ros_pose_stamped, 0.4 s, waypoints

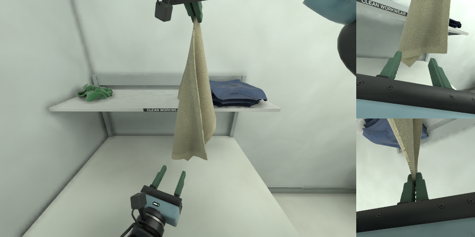R 580 -51 1538, 85 -36 -39, 40 92 1, 4. L 438 16 1105, 93 -34 13, -35 -94 0, 56. Base. Head 0 26. Camera 147 0 1440, 90 0 -44, 0 -100 0
right_pose: {position: {x: 0.5802, y: -0.0512, z: 1.5376}, orientation: {x: 0.172, y: 0.816, z: -0.108, w: 0.542}}
right_gripper: {position: 0.0039}
left_pose: {position: {x: 0.4381, y: 0.0158, z: 1.1053}, orientation: {x: 0.650, y: -0.117, z: 0.739, w: 0.132}}
left_gripper: {position: 0.0556}
base: {forward: 0.0000, left: 0.0000, turn_left: 0.000}
head: {pan: 0.000, tilt: 0.452}

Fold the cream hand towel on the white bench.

right_pose: {position: {x: 0.5846, y: -0.0549, z: 1.5342}, orientation: {x: 0.220, y: 0.808, z: -0.138, w: 0.528}}
right_gripper: {position: 0.0060}
left_pose: {position: {x: 0.4339, y: -0.0134, z: 1.1081}, orientation: {x: 0.650, y: -0.120, z: 0.738, w: 0.137}}
left_gripper: {position: 0.0586}
base: {forward: -0.0002, left: 0.0000, turn_left: 0.000}
